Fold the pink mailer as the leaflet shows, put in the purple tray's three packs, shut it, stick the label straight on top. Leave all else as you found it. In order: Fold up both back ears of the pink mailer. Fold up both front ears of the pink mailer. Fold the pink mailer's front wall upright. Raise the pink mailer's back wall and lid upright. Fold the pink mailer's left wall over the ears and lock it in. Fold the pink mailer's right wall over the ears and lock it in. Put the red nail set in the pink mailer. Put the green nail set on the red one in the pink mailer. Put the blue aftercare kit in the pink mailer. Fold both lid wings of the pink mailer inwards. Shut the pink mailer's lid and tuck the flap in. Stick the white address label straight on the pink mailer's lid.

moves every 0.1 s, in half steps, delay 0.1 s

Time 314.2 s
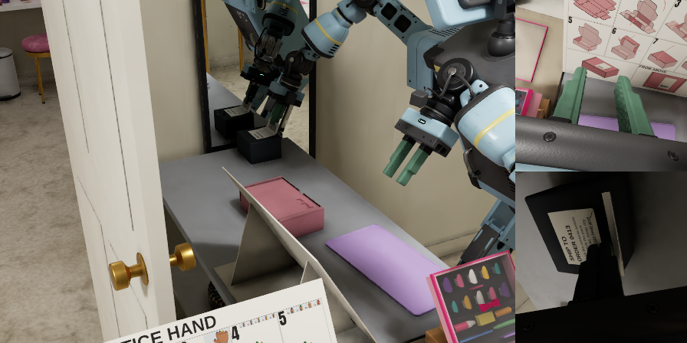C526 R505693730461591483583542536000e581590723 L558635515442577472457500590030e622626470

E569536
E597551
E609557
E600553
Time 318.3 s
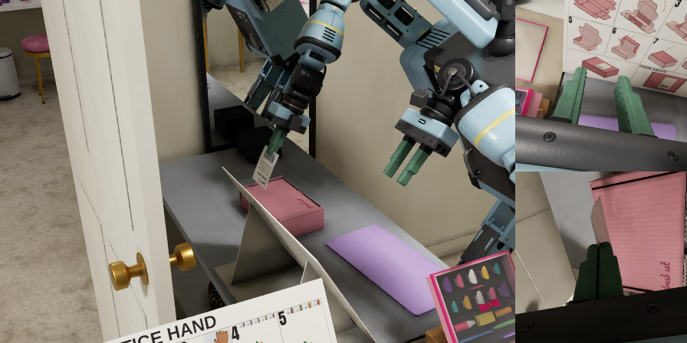C526 R501676631455587480577549541000e560571686 L558635515442577472457500590030e622626470

R498508479e484522504
R501500497498500501500e499504503
hold
hold
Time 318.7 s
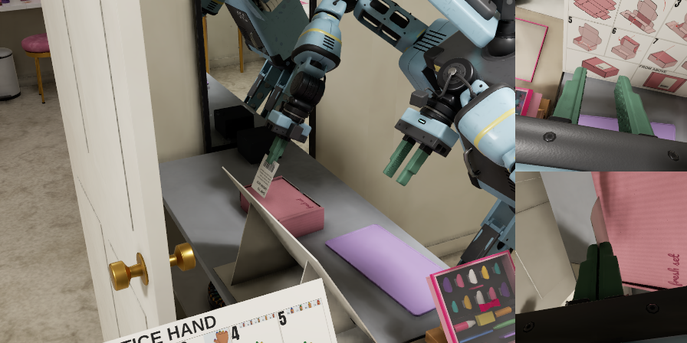C526 R501678626454587479576550541000e555578686 L558635516442577472457500590030e622626470

R502522495e487526510
R508542493e476550516
R513540499501500497500e482546520
R516524507e493528520
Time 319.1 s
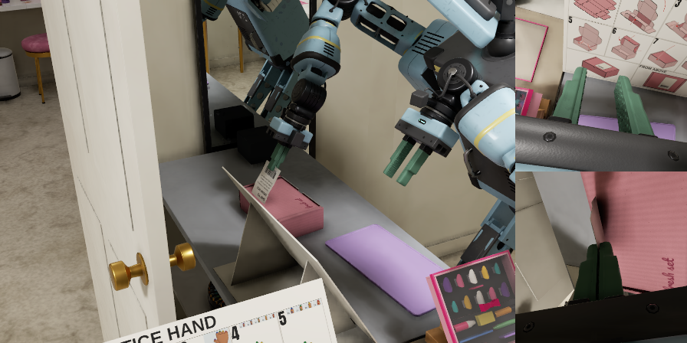C526 R503685625455587479577549541000e551585689 L558635516442577472457500590030e622626470

R517516510503500497500e497522520
R517518510504500494500e497520514
R519528510507500486500e493516503
R519532510510500481500e488514492
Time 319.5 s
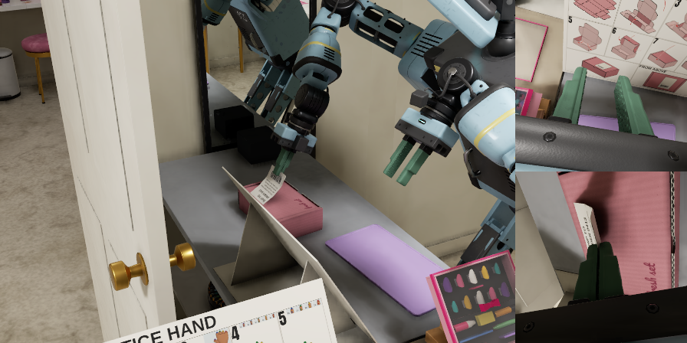C526 R506688627458589481578545542000e551589692 L558635516442577472457500590030e622626470

R511528506511500478500e486516486
R506524504513500478500e485516484
R503520503511500478500e484518481
R503520501511500480500e485510478
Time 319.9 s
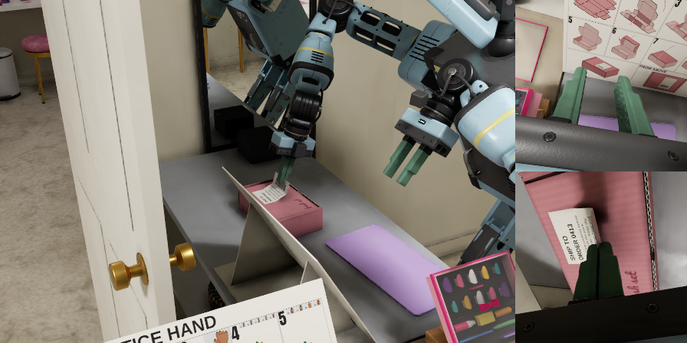C526 R508694628473596490584528545000e548592690 L558635515442577472457500590030e622626470

R501518502513500480500e483518479
R500514500513500478500e482528481
R498510501512500476500e482524477
R500512500512500476500e482520473
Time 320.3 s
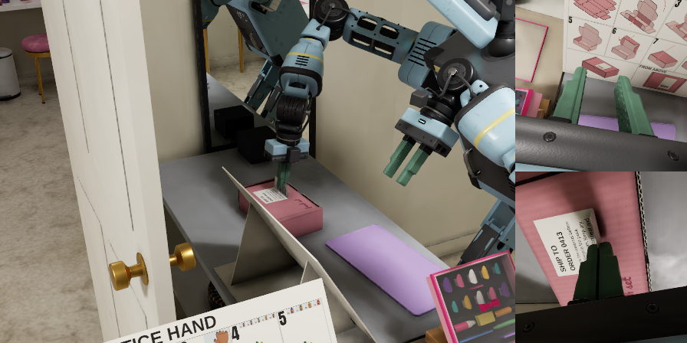C526 R509697628489599498588510547000e544596685 L558635515442577472457500590030e622626470

R500512500507500484500
R503512501502500495500
hold
R503510501
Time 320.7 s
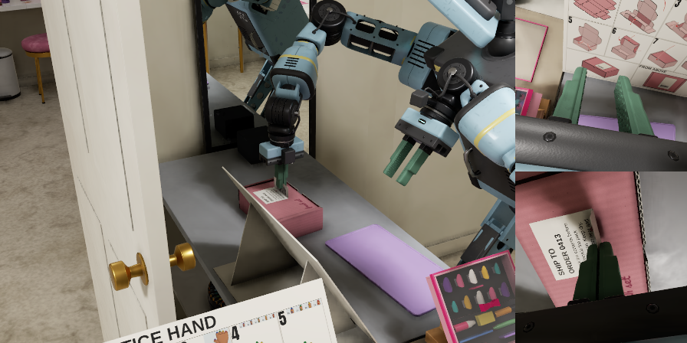C526 R508697628498600503588500547000e542599682 L558635516442577472457500590030e622626470

R500500500
hold
hold
hold
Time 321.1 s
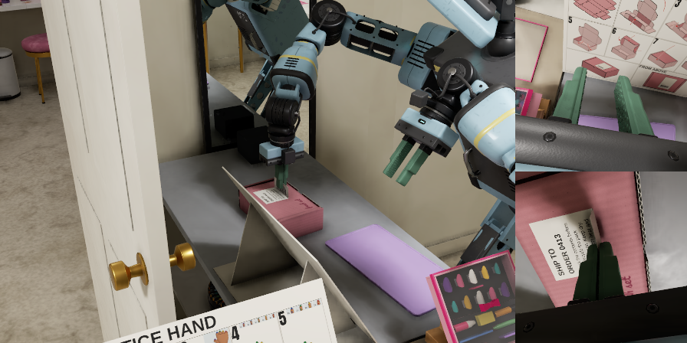C526 R508697628499600503588500547000e542599682 L558635515442577472457500590030e622626470

R498500501500500500512
hold
hold
R500500500
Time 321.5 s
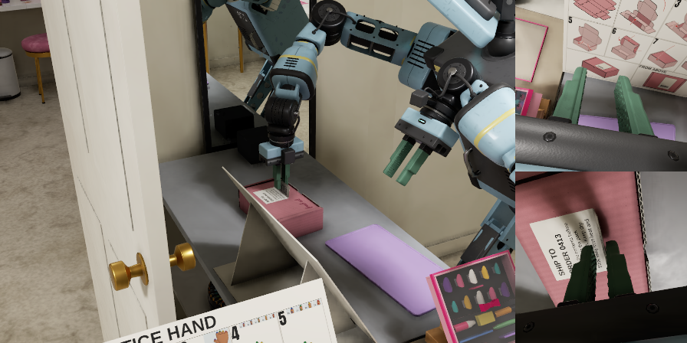C526 R508697628499600503588500547012e542599681 L558635515442577472457500590030e622626470

R500500500500500500506
R497508499500500496500
R497516497500500489512
R500522500501500487500
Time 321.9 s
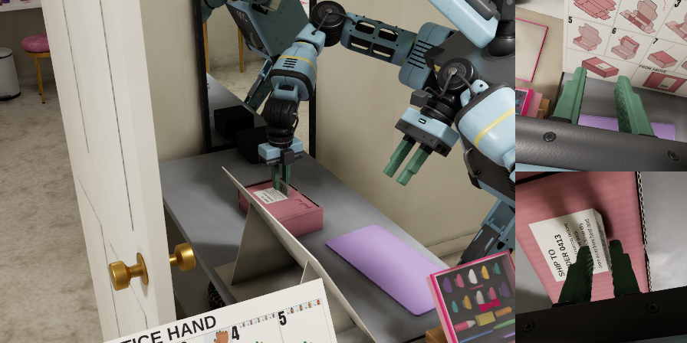C526 R508698628502600503588496547031e541600681 L558635516442577472457500590030e622626470

R503524503504500488514e489526489
R509518505505500491500e495518498
R514506507503500497517e501506508
R518504508
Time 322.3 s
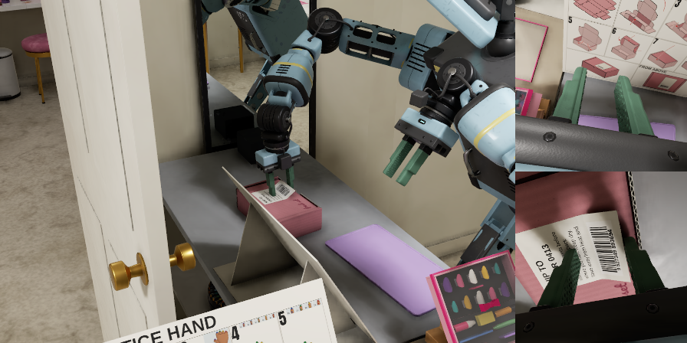C526 R509701628509600505588490547051e540603679 L558635515442577472457500590030e622626470

R514504507
R514494507498500501500
R506480504497500503495
R478480489495500509500
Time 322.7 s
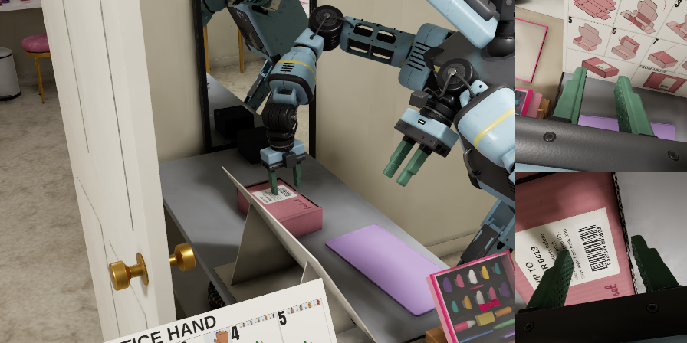C526 R512700630507600504588492547060e541603682 L557635515442577472457500590030e622626470

R454496476493500514500
R458518476493500514500
R480534489495500509500
R496528500498500505500
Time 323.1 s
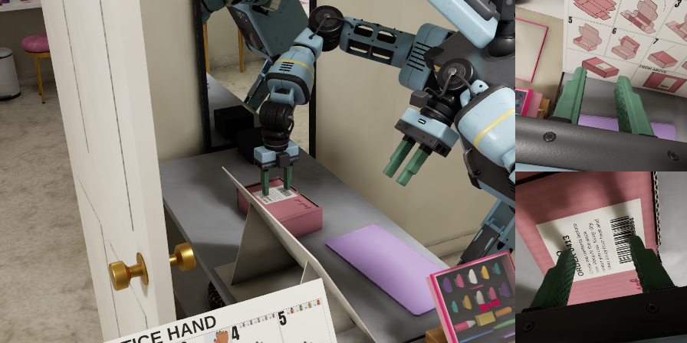C526 R504701626499600499588502547056e541602681 L558635515442577472457500590030e622626470

hold
hold
hold
R505474502501500497515 L498500501500500500526
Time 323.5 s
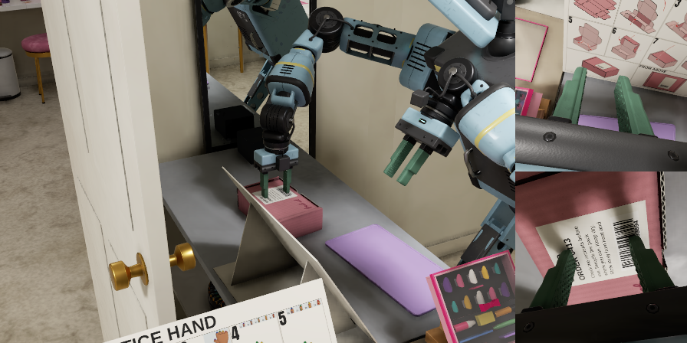C526 R504702626497600499588503547056e540603680 L558635515442577472457500590030e622626470

R509436501502500495528 L498500501500500500540
R522412491 L500498500500500500540
R539416484499500498518 L502500499500500500540
R545420482e523460519 L502500499500500500540
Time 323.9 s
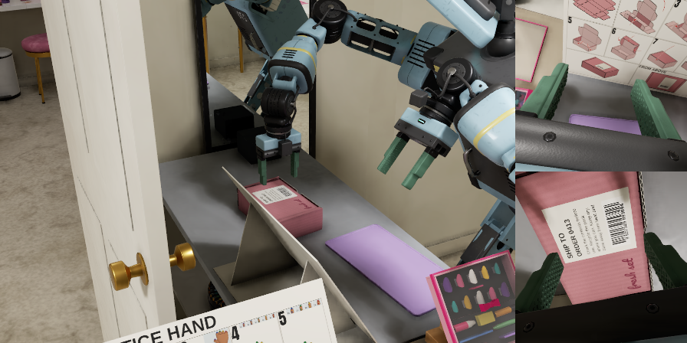C526 R508688625500600500588500547090e543597682 L558635516442577472457500590073e622626470

R545420482500500500513e522464517 L500500500500500500530
R546420481
R543426483
R528454489
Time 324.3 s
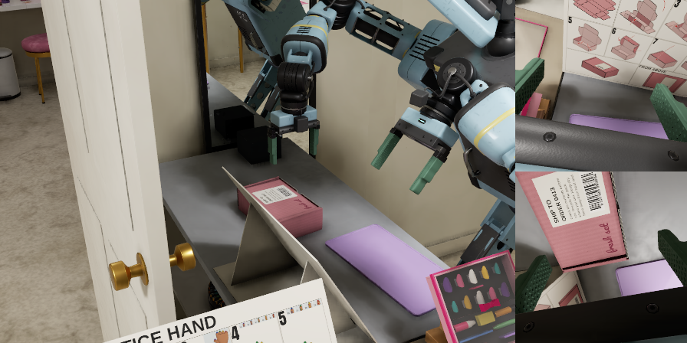C526 R519669620499600500588501547110e549587686 L558635516442577472457500590110e622626470

hold
hold
hold
hold
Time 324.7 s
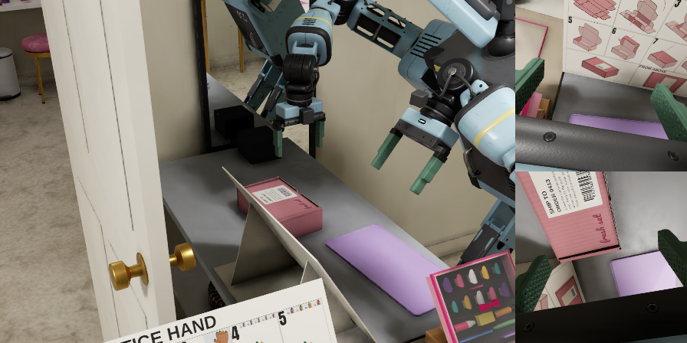C526 R520667620500600500588500547110e550586686 L558635516442577472457500590110e622626470

hold
hold
hold
hold
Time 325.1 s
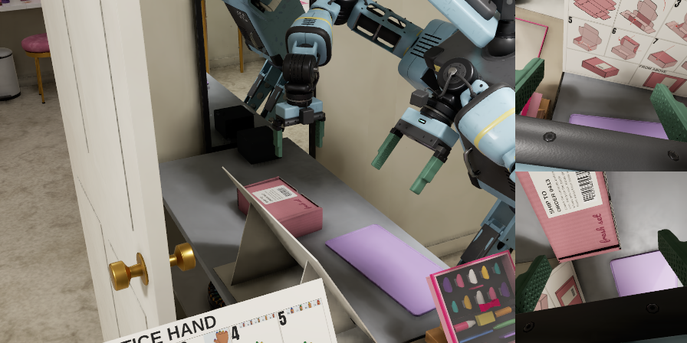C526 R520667620500600500588500547110e550586686 L558635515442577472457500590110e622626470

hold
hold
hold
hold
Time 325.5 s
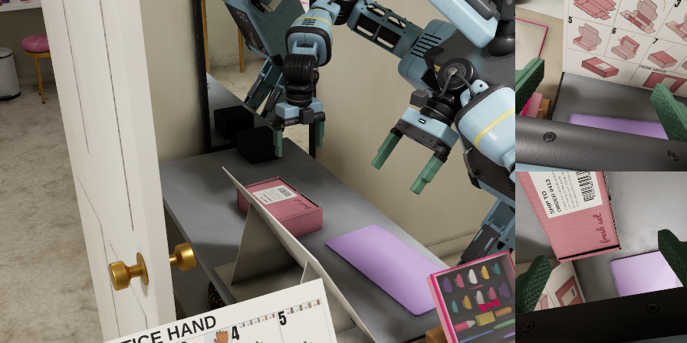C526 R520667620500600500588500547110e550586686 L558635515442577472457500590110e622626470

done
